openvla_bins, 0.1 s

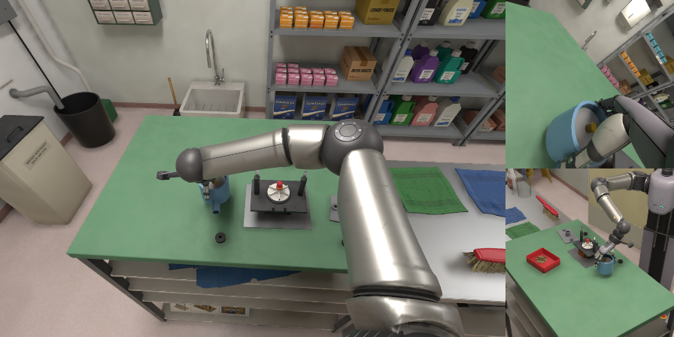R -111 38 692, 0 67 75, 20 -73 65, 81, tips 12 -12 102, 18 93 103, 3 83 105, -11 83 102. Base. Head -22 48. Camera 619, 0 -67 -74

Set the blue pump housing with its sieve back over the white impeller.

132 116 114 128 130 130 228 128 128 128 128 128 128 128 128 128 128 128 128 128 128 128 128 128
